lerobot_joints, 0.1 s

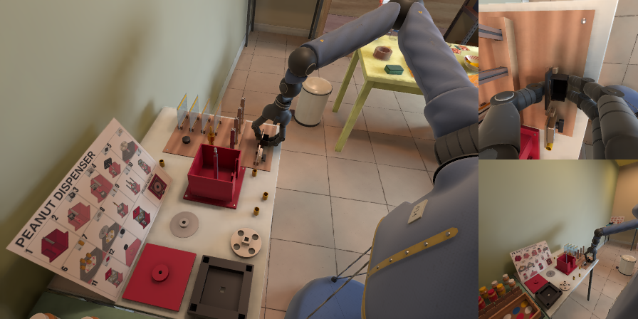R joints 123 60 -126 127 -67 -1 -42, 647 -341 29, 20 6 -98, -94 -28 -21, 31, tips 0 -27 176, 15 26 178, -15 26 178. Torso joints 498. Base. Camera 402 451 788, 28 -61 -74, -89 -46 5
{"j1.pos": 122.8, "j2.pos": 59.5, "j3.pos": -126.0, "j4.pos": 127.3, "j5.pos": -66.6, "j6.pos": -0.6, "j7.pos": -42.4, "grip.pos": 20, "thumb_x.pos": 0.0, "thumb_y.pos": -27.1, "thumb_z.pos": 176.0, "index_x.pos": 15.2, "index_y.pos": 26.4, "index_z.pos": 177.8, "middle_x.pos": -15.2, "middle_y.pos": 26.3, "middle_z.pos": 177.7, "t1.pos": 497.8, "forward.pos": 0.0, "left.pos": 0.0, "turn_left.pos": 0.0}

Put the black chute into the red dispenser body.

{"j1.pos": 123.8, "j2.pos": 59.7, "j3.pos": -125.4, "j4.pos": 127.6, "j5.pos": -67.6, "j6.pos": 0.5, "j7.pos": -42.1, "grip.pos": 11, "thumb_x.pos": 0.0, "thumb_y.pos": -16.6, "thumb_z.pos": 173.2, "index_x.pos": 15.2, "index_y.pos": 18.6, "index_z.pos": 175.4, "middle_x.pos": -15.2, "middle_y.pos": 17.4, "middle_z.pos": 175.8, "t1.pos": 498.0, "forward.pos": 0.0, "left.pos": -0.1, "turn_left.pos": 0.0}
